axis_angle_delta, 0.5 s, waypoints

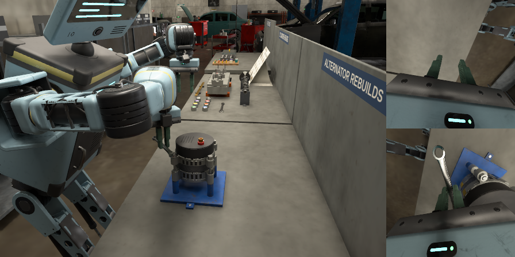R 360 -65 998, -1 -2 -100, 83 56 -2, 13. L 395 216 1113, 0 0 -100, -100 1 0, 40. Base. Camera 569 -885 1397, -12 92 -38, 99 12 -2

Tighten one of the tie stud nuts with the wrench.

right position: 1.3 0.7 0.1; rotation: 0.09 -0.09 -0.99 9.0; gripper: 0.0
left position: 0.1 0.1 -0.1; rotation: -0.80 0.60 0.04 0.1
base: 0.0 0.0 0.0
